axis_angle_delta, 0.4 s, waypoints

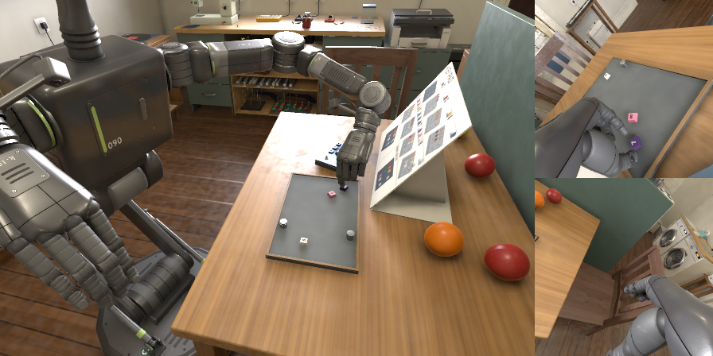R 411 -293 289, 0 0 -100, 100 0 0, 96, tips 15 -12 123, 21 106 124, 4 106 125, -13 107 122, -28 104 102. L 534 301 41, 4 -1 -100, 11 99 -1, 13, tips 15 -27 125, 15 -67 126, 6 -44 74, -10 -40 66, -22 -39 60. Camera 704 -387 560, -42 68 -60, 87 50 -4

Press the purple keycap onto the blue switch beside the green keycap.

right position: -0.1 0.0 0.0
left position: -0.1 -0.1 0.2; rotation: 0.22 0.97 -0.11 2.4; thumb: 0.0 0.0 0.0; index: -0.1 -0.1 0.0; middle: 0.0 0.0 0.0; little: 0.0 0.0 0.0
